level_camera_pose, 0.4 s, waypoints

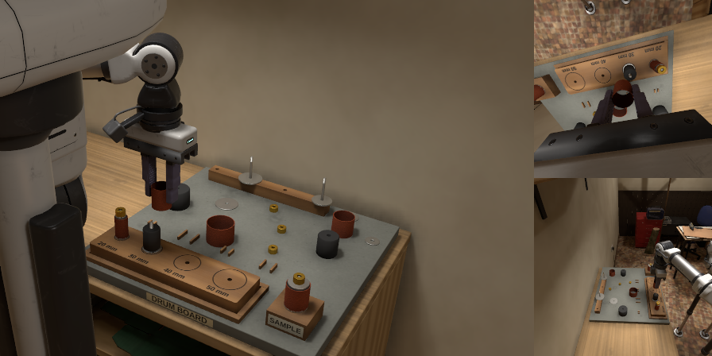R -141 484 865, 0 100 1, -88 0 47, 32. Base. Camera 1455, 3 46 89, 100 -7 0
R465621466500600501412500547032 B500500500

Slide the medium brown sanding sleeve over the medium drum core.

R460630467500600500412500547031
